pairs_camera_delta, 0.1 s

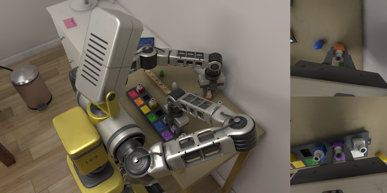R 133 140 1077, 6 65 76, 54 62 -57, 29. L 311 -14 1204, 6 65 76, 99 -12 3, 29. Base. Camera 962, -6 -65 -76

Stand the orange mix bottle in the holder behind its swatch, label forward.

R: position x=+0 y=+2 z=+3 rotation rx=+0.1 ry=+0.0 rz=+0.1 grip=-5 | L: position x=+0 y=+1 z=+1 rotation rx=+0.0 ry=+0.0 rz=-0.1 grip=-5 | base forward=+0 left=+0 turn_left=+0.0
